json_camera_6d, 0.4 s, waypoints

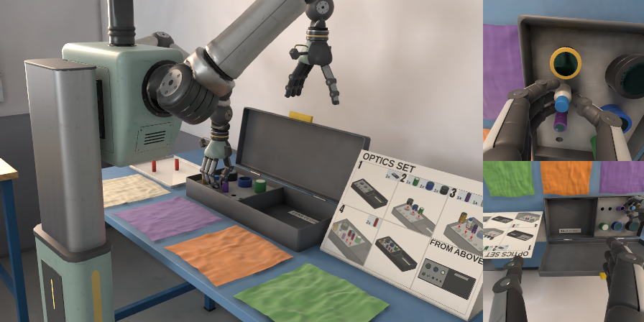R 200 -184 1388, -2 95 30, -69 -23 69, 126, tips 0 -75 145, 23 74 147, 0 74 147, -23 74 147. L -82 69 1691, -6 96 26, 76 -13 64, 22, tips 0 19 145, 23 -14 145, 0 -20 147, -23 -16 145. Base. Camera 647, 2 -95 -30
{"right": {"position": [0.200, -0.184, 1.388], "rotation": [-0.725, 0.191, -0.662, -0.689, -0.234, 0.686], "gripper": 0.126, "thumb": [0.000, -0.075, 0.145], "index": [0.023, 0.074, 0.147], "middle": [0.000, 0.074, 0.147], "ring": [-0.023, 0.074, 0.147]}, "left": {"position": [-0.082, 0.069, 1.691], "rotation": [-0.651, -0.239, 0.720, 0.756, -0.126, 0.642], "gripper": 0.022, "thumb": [0.000, 0.019, 0.145], "index": [0.023, -0.014, 0.145], "middle": [0.000, -0.020, 0.147], "ring": [-0.023, -0.016, 0.145]}, "base": [0.000, 0.000, 0.000]}

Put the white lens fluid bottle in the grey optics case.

{"right": {"position": [0.200, -0.184, 1.388], "rotation": [-0.725, 0.192, -0.662, -0.689, -0.233, 0.687], "gripper": 0.126, "thumb": [0.000, -0.075, 0.145], "index": [0.023, 0.074, 0.147], "middle": [0.000, 0.074, 0.147], "ring": [-0.023, 0.074, 0.147]}, "left": {"position": [-0.082, 0.069, 1.691], "rotation": [-0.651, -0.239, 0.720, 0.756, -0.126, 0.642], "gripper": 0.027, "thumb": [0.000, 0.023, 0.145], "index": [0.023, -0.018, 0.146], "middle": [0.000, -0.023, 0.147], "ring": [-0.023, -0.020, 0.145]}, "base": [0.000, 0.000, 0.000]}
